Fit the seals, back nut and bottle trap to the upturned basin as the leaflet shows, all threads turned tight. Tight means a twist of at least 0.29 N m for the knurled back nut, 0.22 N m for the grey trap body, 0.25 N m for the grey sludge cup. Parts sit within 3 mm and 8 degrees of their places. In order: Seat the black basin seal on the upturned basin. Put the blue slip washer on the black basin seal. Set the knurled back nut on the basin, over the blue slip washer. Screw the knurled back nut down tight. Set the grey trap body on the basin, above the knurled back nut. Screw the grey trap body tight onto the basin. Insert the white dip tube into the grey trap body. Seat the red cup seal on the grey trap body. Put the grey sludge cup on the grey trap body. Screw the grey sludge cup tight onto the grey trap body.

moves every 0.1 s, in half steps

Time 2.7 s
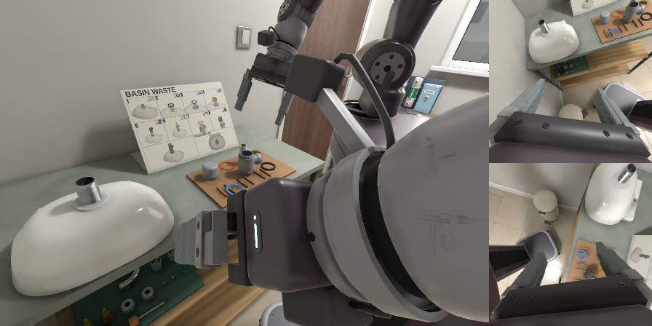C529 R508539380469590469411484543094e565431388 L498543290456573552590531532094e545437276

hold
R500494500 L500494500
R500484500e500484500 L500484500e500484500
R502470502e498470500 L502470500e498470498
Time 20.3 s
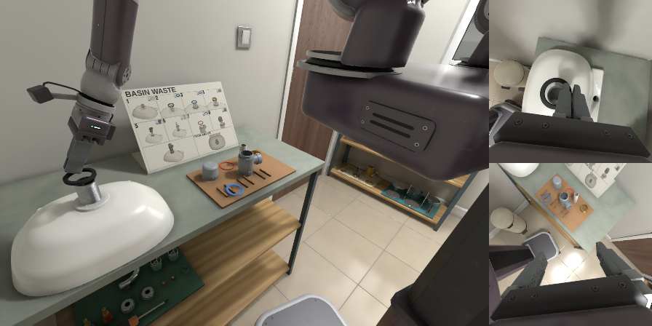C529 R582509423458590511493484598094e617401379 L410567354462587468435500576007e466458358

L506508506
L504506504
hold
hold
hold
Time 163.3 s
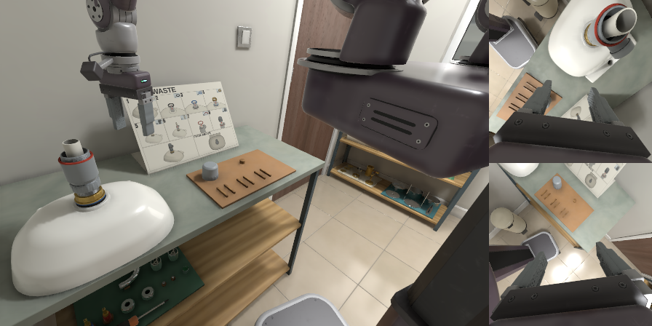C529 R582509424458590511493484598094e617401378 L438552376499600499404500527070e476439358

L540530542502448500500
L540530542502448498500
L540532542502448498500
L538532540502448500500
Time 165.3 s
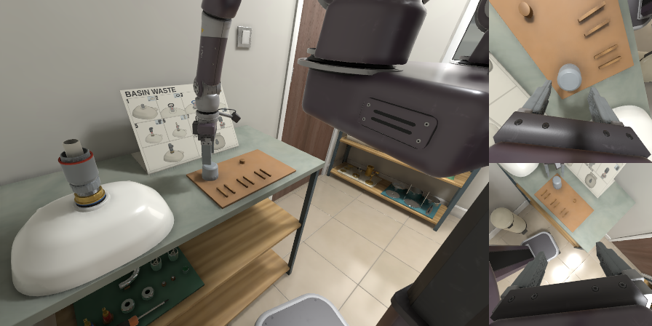C529 R582509424458590511493484598094e617401378 L475591417500600500503500400070e492471392

hold
hold
hold
hold
L506516498
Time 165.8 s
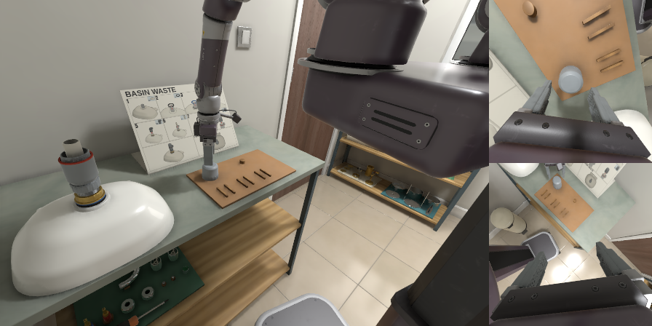C529 R582509424458590511493484598094e617401378 L475592417500600500505500400070e492471392

L510532499
L508540500
L502542498
L502538498
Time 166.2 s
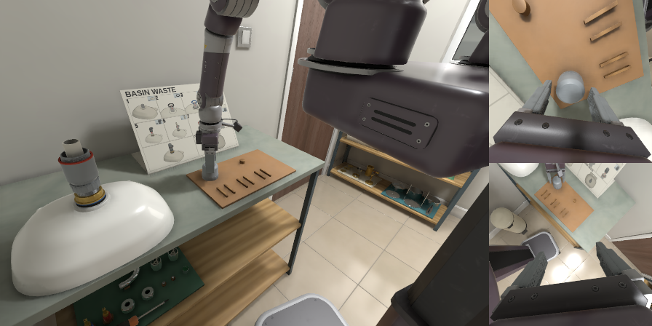C529 R582509424458590511493484598094e617401378 L476600417500600500505500400070e492479393

L500528498
L500516498
hold
hold
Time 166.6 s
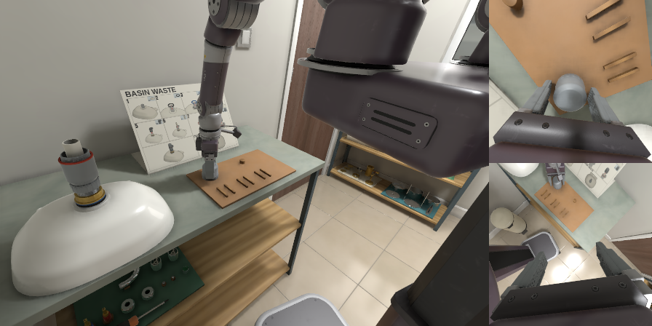C529 R582509424458590511493484598094e617401378 L476605417500600500505500400070e492484393

L502498500500500500478
hold
L502498498
hold
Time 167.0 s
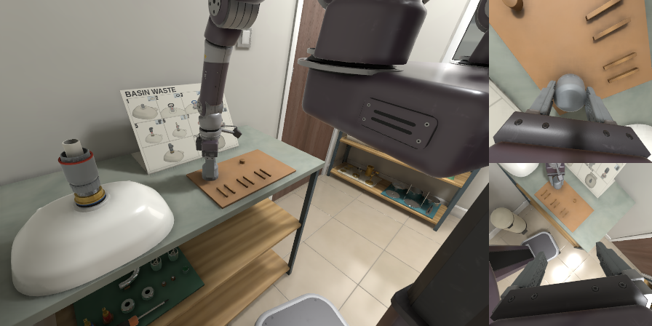C529 R582509424458590511493484598094e617401378 L476605417500600500505500400056e492484393

hold
hold
L500484500500500500490
L500468498500498500500
L498446494500484500500
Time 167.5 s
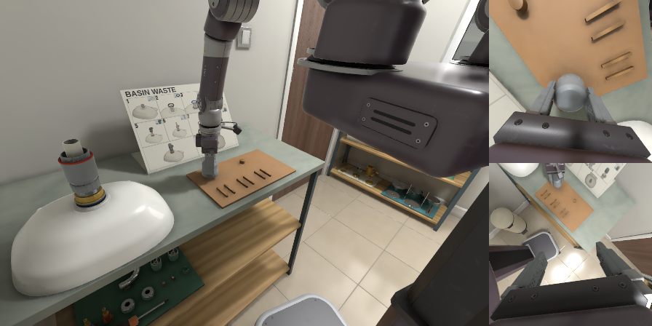C529 R582509424458590511493484599094e617401378 L476600417500600500507500400056e492480393

L493428488500468500500
L483416477500456500500
L472406468500448500500
L464406458498446498500
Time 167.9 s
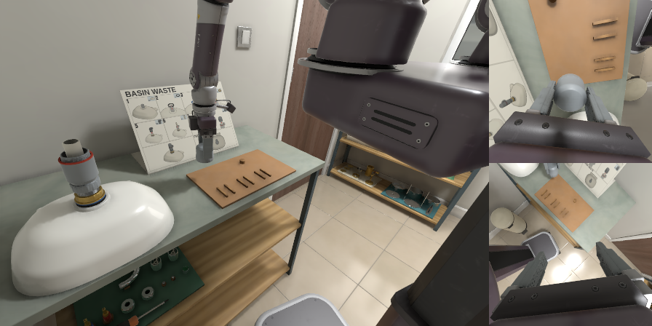C529 R582509424458590511493484599094e617401378 L472582412500600501540501408056e490463389

L457412450498446498500
L453420445498446500500
L449424443498446500500
L446426439498446500500
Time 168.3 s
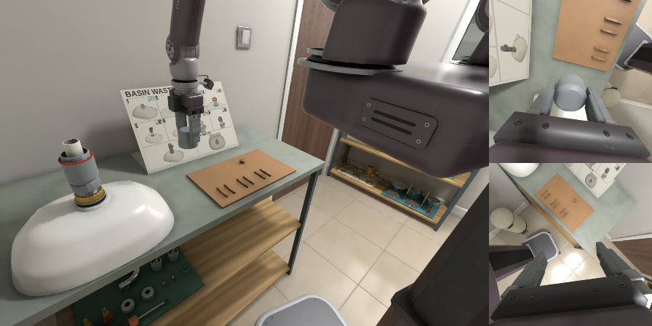C529 R582509424458590511493484599094e617401378 L461564401500600501573500432056e486448378

L444430435498446500500
L442436433500446500500
L442438431500446500500
L440442429498446500500
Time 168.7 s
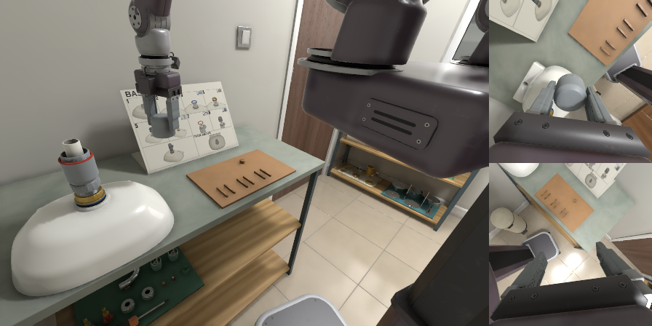C529 R582509424458590511493484599094e617401379 L449551387500600501594500466056e482437366

L436444428498444500500
L436450426498444500500
L434454426498446500500
L433460424498446500500
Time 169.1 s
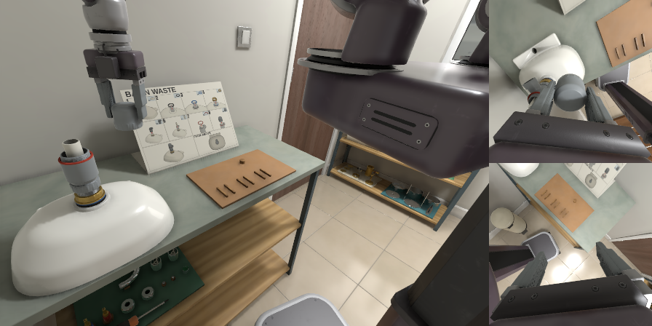C529 R582509423458590511493484598094e617401379 L434541371501600501600499506056e478432355

L431468422498446502500
L433480422498448502500
L438492427500452500500
L451504443500462502500
